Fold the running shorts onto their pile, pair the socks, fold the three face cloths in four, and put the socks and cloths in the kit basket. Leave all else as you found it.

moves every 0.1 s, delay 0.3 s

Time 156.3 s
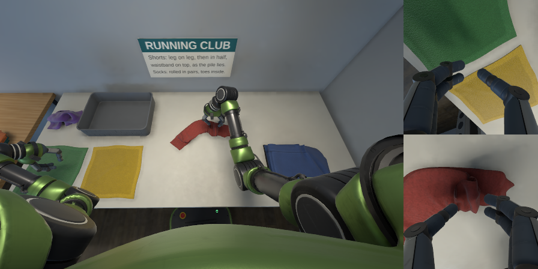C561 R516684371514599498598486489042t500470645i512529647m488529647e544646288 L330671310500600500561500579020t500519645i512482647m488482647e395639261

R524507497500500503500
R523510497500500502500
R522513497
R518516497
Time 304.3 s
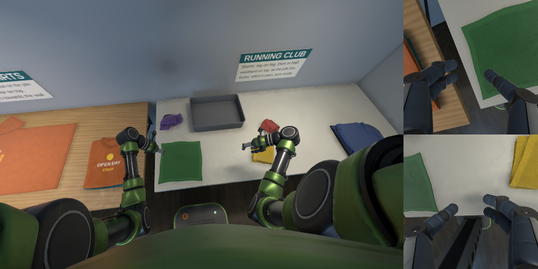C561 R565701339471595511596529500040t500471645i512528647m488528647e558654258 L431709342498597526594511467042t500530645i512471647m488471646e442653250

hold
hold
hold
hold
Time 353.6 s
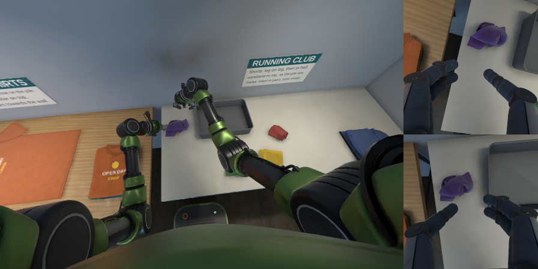C561 R474678395496595530599499514041t500471646i512528647m488528647e529636300 L438686361496591541596492526040t500530646i512472647m488472647e440653247

B520500500
hold
hold
hold
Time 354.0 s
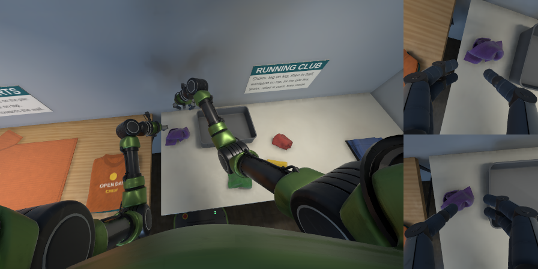C561 R474678393496595530599499514041t500471646i512528647m488528647e529636298 L438686359496591540596493526040t500530646i512472647m488472647e440653246

hold
hold
hold
hold
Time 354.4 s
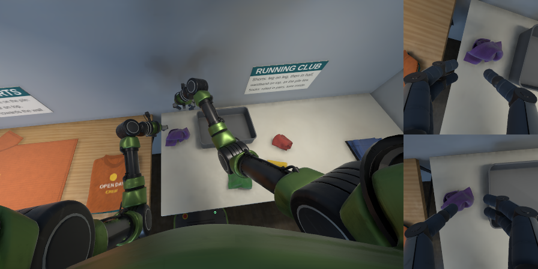C561 R474677394496595531599499514041t500471646i512528647m488528647e529636301 L438685360496591541596492526040t500530646i512472647m488472647e440653249

hold
hold
hold
R501500498 L501500498
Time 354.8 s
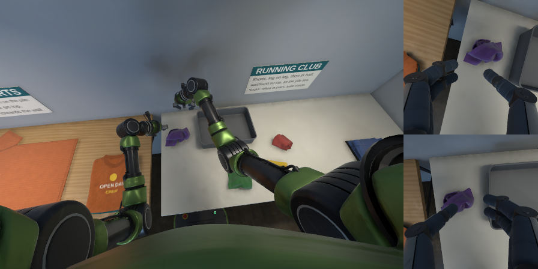C561 R474678395496595530599499514041t500471646i512528647m488528647e529636301 L438686360496591541596492526040t500530646i512472647m488472647e440653249

R501504500e499503502 L501504500e499505503
R501510501e499510502 L500511501e499511503
R501517500e499517502 L500518500e500519502
R501524499e500522501 L500523499e500523501
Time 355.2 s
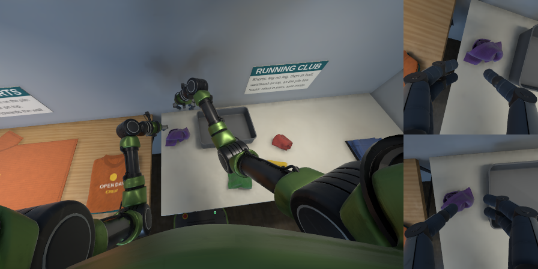C561 R474678395496595530599499514041t500471646i512528647m488528647e529636302 L438686360496591541596492526040t500530646i512472647m488472647e440653250

R500529498e500524501 L501528498e500525500
R500529498e500525501 L501529498e500525500
R500526498e500524501 L501527499e500525501
R501524499e500524501 L501524499e500525502
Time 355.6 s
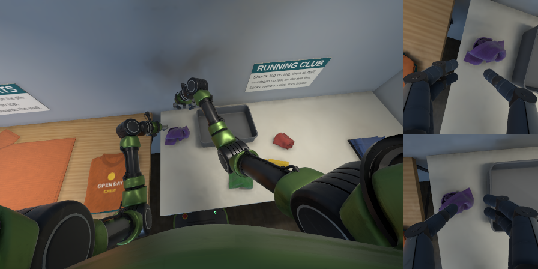C561 R474678395496595530599499514041t500471646i512528647m488528647e529635302 L438686360496591541596492526040t500530646i512472647m488472647e440652249

R501524499e500524502 L501524500e500525502
R501525499e500524502 L501524499e500525502
R501525499e500524501 L500525499e500525502
R501523499e500524502 L500523499e500525502
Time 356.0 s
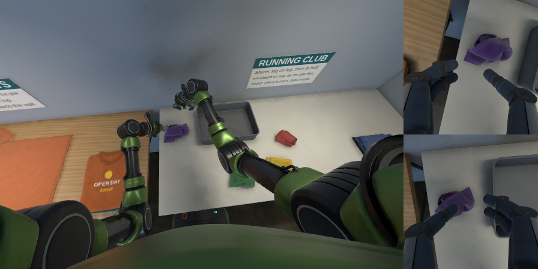C561 R474679395496595530599499514041t500471646i512528647m488528647e529635302 L438687360496591541596492526040t500530646i512472647m488472647e440652249

R501525499e500524501 L500525499e500525502
R501524499e500524501 L501524499e500525502
R500524499e499524501 L501524499e500525501
R500523499e499524502 L501524499e500525502
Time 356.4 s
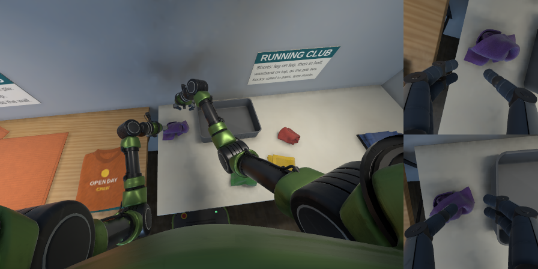C561 R474680395496595530599499514041t500471646i512528647m488528647e529636302 L438687360496591541596492526040t500530646i512472647m488472647e440653249

R500524499e499524501 L501524499e500525502
R501524499e500524501 L500524499e500525502
R501523499e500524501 L500523499e500525502
R501520499e500524502 L500520499e500525502
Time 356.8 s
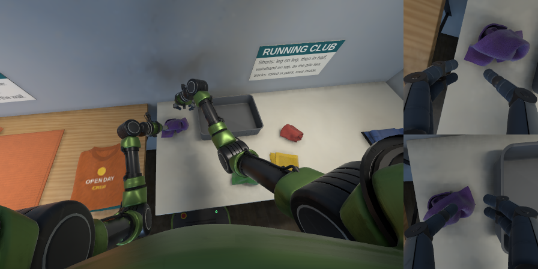C561 R474679395496595530599499514041t500471646i512528647m488528647e529635302 L438687360496591541596492526040t500530646i512472647m488472647e440652249

R501514499e499520502 L501514499e499522503
R501507499 L501507499
hold
R500500499
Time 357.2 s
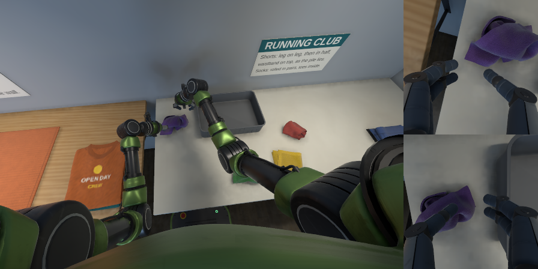C561 R474679395496595530599499514041t500471646i512528647m488528647e529635302 L438687360496591541596492526040t500530646i512472647m488472647e440652249

hold
hold
hold
R500504501500499500500t500502500i500498500m500498500 L500502502499501500500t500498500i500502500m500501500
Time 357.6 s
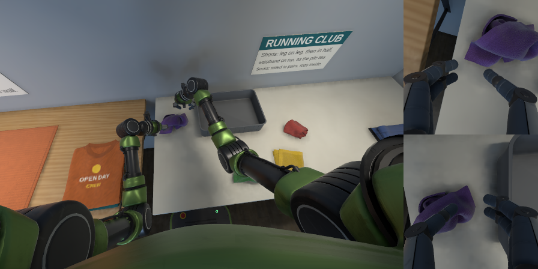C561 R474678395496595530599499514041t500471646i512528647m488528647e529636302 L438685360496591541596492526040t500530646i512472647m488472647e440653250

R499508502499498499500t500507498i500495499m500495499 L501505504499502501500t500493498i500505499m500505499
R497514505498496499500t500503499i500498499m500498499 L501508508498503501500t500497499i500502499m500502499
R495518507498494498500t500511497i500491498m500491498 L501511510496503501500t500489497i500509498m500509498
R495522507498494498500t500501501i500498501m500498501 L501513512495503501500t500499501i500502501m500502501
R495524506498494498500t500504500i500496500m500496500 L501514512494504501500t500496500i500504500m500504500
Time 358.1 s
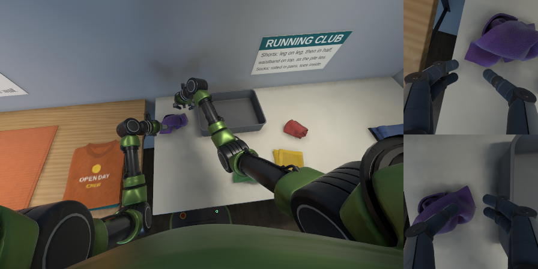C561 R474679395496595530599499514039t500472646i512527647m488528647e528635303 L438686361496591540596493526039t500529646i512473647m488473647e439653251

R496524504498494498500t500512496i500490497m500490497 L501516511493504501500t500488496i500510497m500510497
R496524503498494498500t500502500i500498500m500498500 L500516511493504501500t500498500i500503500m500502500
R497525500497495498500t500496502i500502501m500502501 L500517511492503501500t500504502i500498501m500498501
R497524500497495498500 L500517510492503500500
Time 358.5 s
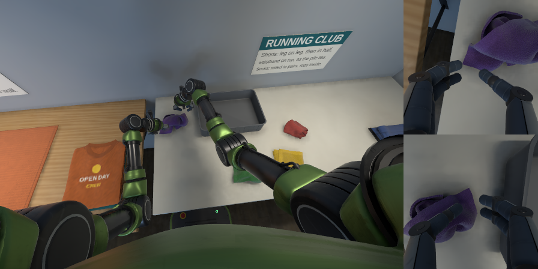C561 R472687398497596527598497522027t500478645i512522646m488522646e526631307 L438691365496594535597496522026t500522645i512478646m488478646e438652257

R497523499498496499500 L500517509491503500500i500496501
R498520498498496499500 L499516507492502500500
R499516498 L499513505493502500500
R500511498499498499500 L500509503495501500500
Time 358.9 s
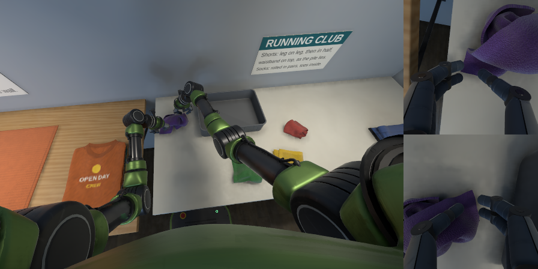C561 R471696399498597523596495529024t500479645i512520646m488520646e524625313 L438698369497597526598498518024t500521645i512480646m488480646e437650266

L500505501497501500500
hold
R502504497
Rt500498500 Lm500499501
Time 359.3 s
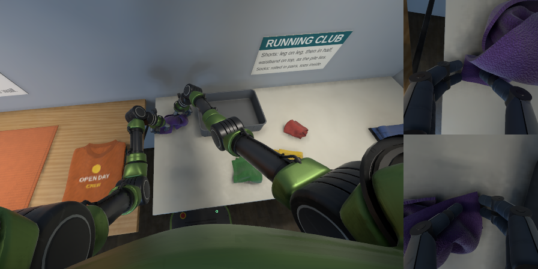C561 R469702399498598521595495532026t500478645i512521646m488521646e521619318 L438703371498599517599500515026t500522646i512479646m488479646e436647273

Rt500497501
Rt500498501 Lt500499500
R502504498498499501500 L501502500i500501500m500500501
R502504498497499503500t500503499i500497499m500496499 Li500500501m500499501
R502503497497499504500t500510497i500491498m500491498 L502502500t500493498i500505499m500504499
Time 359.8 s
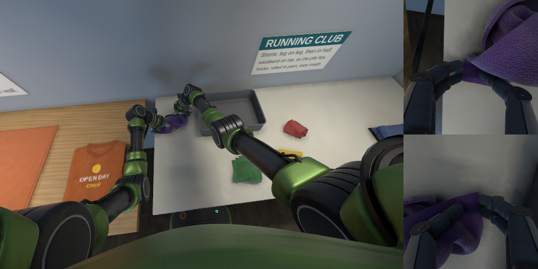C561 R469702399498598521594495533025t500479645i512521646m488521646e521618319 L438703372498599516599500515026t500522646i512479646m488479646e436647275

R501503497497499503500t500517493i500486495m500486495 Lt500487495i500510497m500510497
R501502497t500524488i500480492m500480492 L503502500500500500500t500479491i500517494m500516495
R500501497t500518491 Lt500478489i500519492m500519493
Rt500512495i500488496m500488496 L503500499t500485493i500514495m500514495
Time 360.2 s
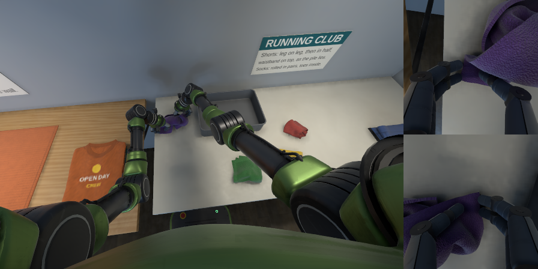C561 R469703399494598519594499534019t500482644i512518646m488518646e521615321 L438703372498599516599500515024t500521645i512480647m488479646e436647275

R499499496t500513495i500488496m500487496 Lt500488495i500511496m500511497
R499499496t500514494i500486495m500486495 L503500499t500493498i500507498m500506499
Rt500517491i500484493m500483493 Lt500498500i500503499m500502500
R499500496t500518490i500483492m500482492 L503500500t500497500m500503500
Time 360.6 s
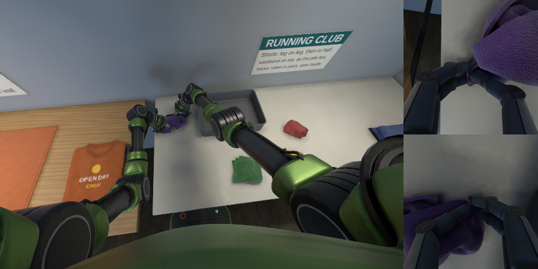C561 R469703399493598517594501534001t500493639i512510643m488511643e521612322 L439703372498599515599500515000t500507640i512490643m488490643e436647274

Rt500519490i500482492m500481492 L503501500t500493498i500507498m500506498
R499500496t500520489i500481491m500481491 L503501500t500488495i500511496m500511496
R499500496m500480491 L503501499t500484492i500515494m500514494
R498500496t500521488i500480491 L503501499t500481489i500518492m500517492
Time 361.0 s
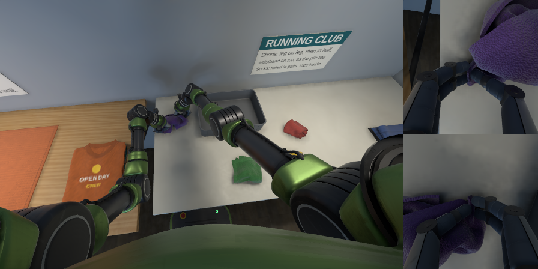C561 R468703399493598517594501534001t500493640i512510644m488511644e520611323 L439703372498599516599500515001t500508642i512489644m488490644e436647275

L503501499t500479487i500520490m500519491
R498500496 L503501499t500477486i500521490m500520491
Ri500480490 L503501499
hold
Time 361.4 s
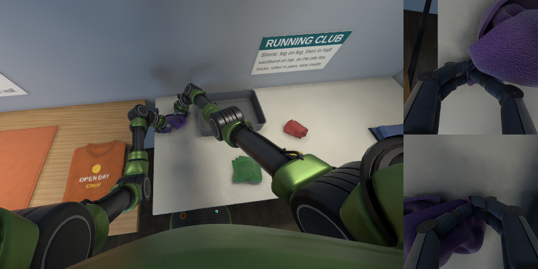C561 R467703398493598517594501534000t500493641i512510644m488511644e520612323 L440703372497599516599500515000t500507642i512490645m488490644e436647275

hold
hold
R500494497502501499500 L501496499501500500500
R501487497503501498500 L500489498502500500500
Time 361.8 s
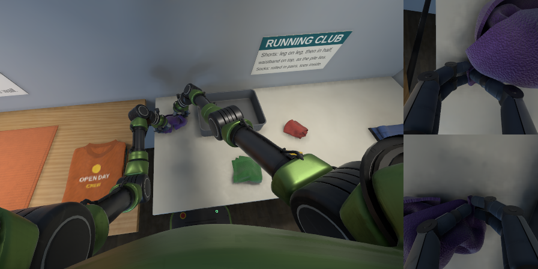C561 R467703398493598517594501534000t500493641i512509645m488511644e519611323 L441703372497599516599500515000t500507642i512490645m488491644e437647275

R502478496505502498500m500480490 L500480497503500500500
R503469495506503498500t500520489i500482491m500481491 L499473495504500500500t500481490i500517492m500516493
R504466493505503498500t500515493i500486494m500485494 L498470493505501500500t500487494i500513495m500511496
R505466492504503499500t500518491i500484492m500483492 L498469492505502501500t500492497i500508497m500507497
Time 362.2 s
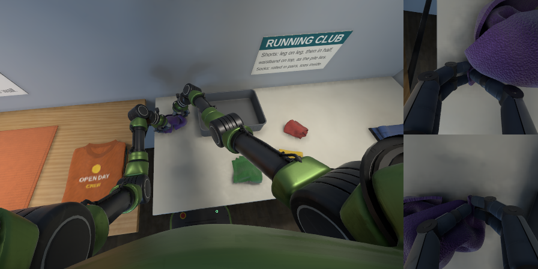C561 R467701398495598519594499534000t500493641i512509645m488510645e520617319 L441701371497599517599500515000t500507642i512490645m488491644e437647274

R505467491504503501500t500521488i500481490m500480490 L497471490505503501500m500507497
R506469488504503501500t500518490i500483492m500482492 L497472489505505502500
R507470485503503501500t500515492i500485493m500485493 L497472487505506502500
R508470483503503501500t500518490i500482492m500482492 L497472486504507503500
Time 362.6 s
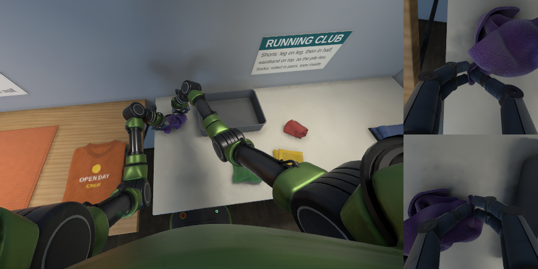C561 R468689396497597525595495530000t500493641i512510645m488510645e523628310 L440691370497597523599500513000t500508642i512490645m488491645e437649270

R509471482502503501500t500521488i500480490m500480490 L496472486504508503500
R509472482503503502500t500520488i500481490 L496472486504508503500
R509473482503503502500t500518491i500483492m500483492 L496473486504508503500
R510473481503503501500t500512495i500487495m500487495 L497473487504507503500
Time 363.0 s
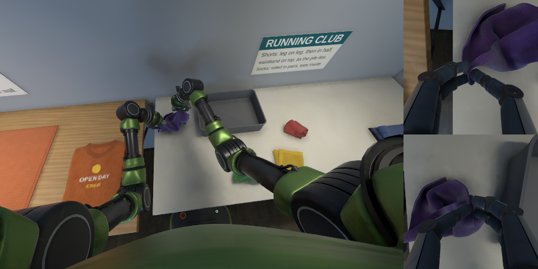C561 R470679391497595530596495526000t500493641i512510645m488510645e526634303 L438681366497596529600502506000t500508642i512490645m488491645e437650266

R511474479503503501500t500507498i500492497m500492497 L496473487504507503500i500509497
R511476478m500491497 L496474486504507504500m500508497
R510479479502502501500t500508497i500491496 L496477487504507504500
R510482481502502501500m500490496 L497480488504506503500t500491496
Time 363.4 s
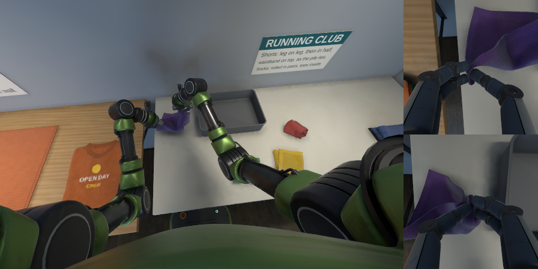C561 R473669385496594533597496522000t500493642i512510646m488511645e529639296 L437671361496594534600505496000t500508642i512490645m488491645e437651264

R508486484 L498484491503505502500
R507489488502501500500 L499487493502504502500
R504494493
R502497497 L500496498
